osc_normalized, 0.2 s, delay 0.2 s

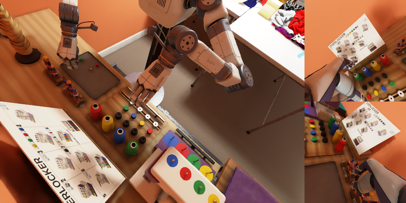R 555 -85 912, 0 0 -100, 77 64 0, 5, tips 15 36 124, 23 56 126, 6 55 125, -10 42 59, -22 40 53. L 501 290 1073, 0 0 -100, -100 0 0, 96, tips 15 12 123, 21 -106 124, 4 -106 125, -13 -107 122, -28 -104 102. Base. Camera 790 448 1550, -50 -19 -85, -65 73 22

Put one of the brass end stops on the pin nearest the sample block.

[0.154, 0.014, -0.113, 0.000, 0.000, 0.000, 1.00, 0.001, 0.007, -0.002, -0.001, -0.007, -0.005, 0.000, 0.000, 0.000, 0.000, 0.000, 0.000, 0.003, 0.006, -0.011, 0.000, 0.000, 0.000, 0.000, 0.000, 0.000, -1.00, 0.000, 0.000, 0.000, 0.000, 0.000, 0.000, 0.000, 0.000, 0.000, 0.000, 0.000, 0.000, 0.000, 0.000, 0.000, 0.000, 0.000, 0.000]
